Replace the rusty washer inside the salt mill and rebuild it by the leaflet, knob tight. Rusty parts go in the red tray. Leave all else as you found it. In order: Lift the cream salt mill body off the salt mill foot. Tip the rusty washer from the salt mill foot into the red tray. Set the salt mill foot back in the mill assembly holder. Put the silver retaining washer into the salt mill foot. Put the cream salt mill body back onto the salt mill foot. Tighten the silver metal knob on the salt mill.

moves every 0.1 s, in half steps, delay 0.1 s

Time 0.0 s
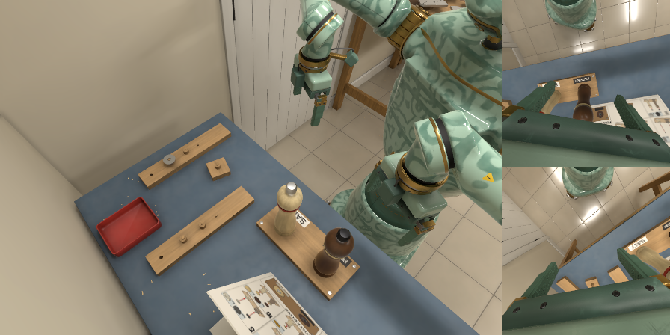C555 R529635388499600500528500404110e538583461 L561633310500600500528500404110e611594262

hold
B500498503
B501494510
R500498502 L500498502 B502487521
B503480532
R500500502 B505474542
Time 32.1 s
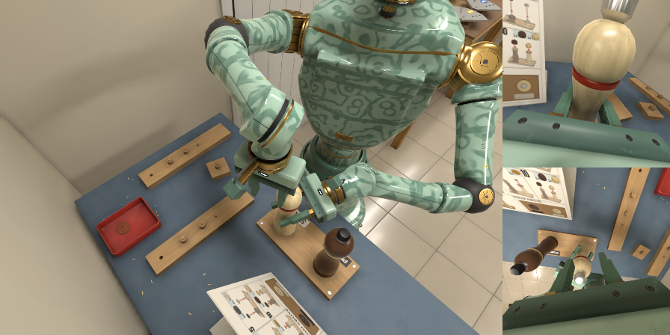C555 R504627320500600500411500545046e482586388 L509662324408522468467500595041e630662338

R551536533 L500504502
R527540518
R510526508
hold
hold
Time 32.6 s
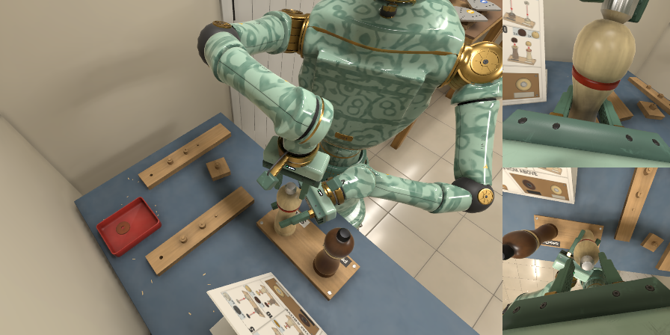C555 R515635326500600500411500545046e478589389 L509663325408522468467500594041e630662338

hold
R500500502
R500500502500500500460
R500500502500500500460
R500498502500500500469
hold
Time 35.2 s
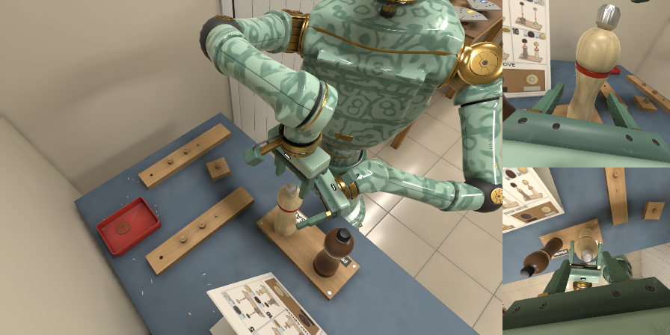C555 R515625326500600500439500579060e480586389 L519661328408522468467500594080e638663338

R500432500 L574482526
R500456500 L547490516
R500480500 L520494507
hold
hold
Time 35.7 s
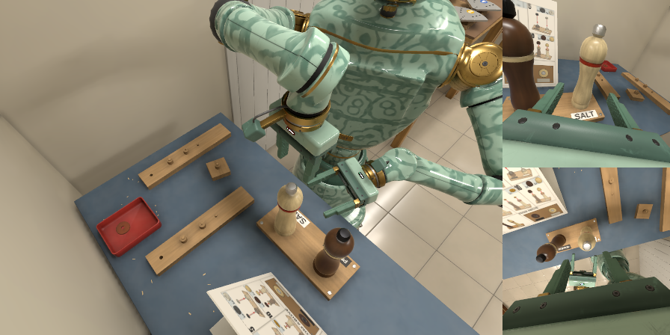C555 R515612326500600500439500579060e486577390 L533658333408522468467500594080e653660340

hold
hold
hold
hold
hold
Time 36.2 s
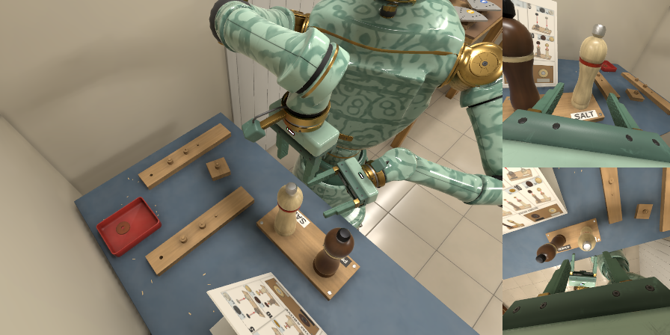C555 R515612326500600500439500579060e486577390 L533658333408522468467500594080e653660340

hold
hold
hold
hold
hold
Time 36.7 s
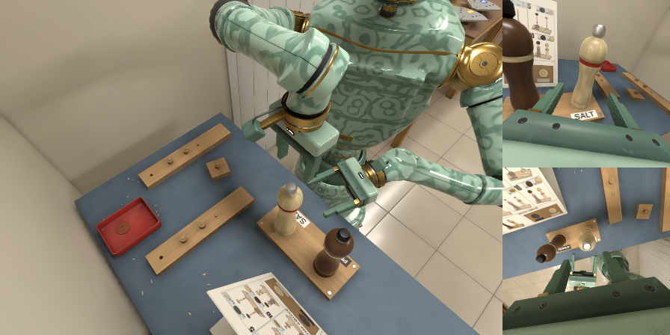C555 R515612326500600500439500579060e486577390 L533658333408522468467500594080e653660340

done
